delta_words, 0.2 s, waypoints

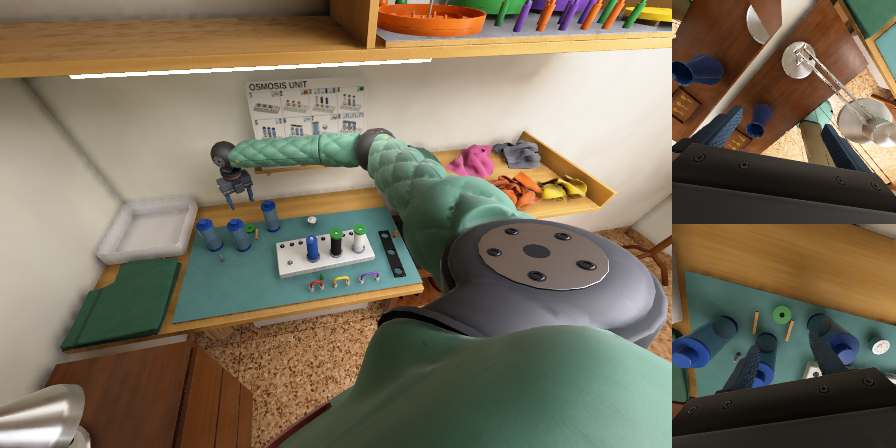R -363 661 740, 0 100 -1, 79 0 61, 67. L -639 322 -116, 1 100 0, 73 0 68, 110. Base. Head -43 46. Camera 835, 1 73 69, 100 -1 0

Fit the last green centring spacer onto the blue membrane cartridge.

R left 8 down 52 away 3 tipaway 0 L right 0 B500500500 E501500
